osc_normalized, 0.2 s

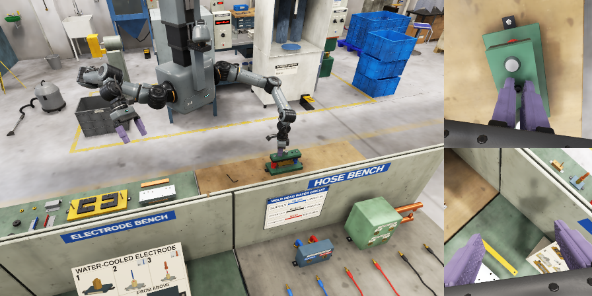R 301 -520 1444, 59 -1 -81, 34 -90 26, 94. L 515 293 985, 0 1 -100, -62 79 1, 13. Base. Camera 1206 -856 2072, -58 53 -62, 69 72 -3

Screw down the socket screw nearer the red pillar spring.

[0.000, 0.000, 0.000, 0.000, 0.000, 0.000, -1.00, 0.000, 0.000, 0.000, 0.000, 0.001, 0.004, 1.00, 0.000, 0.000, 0.000]
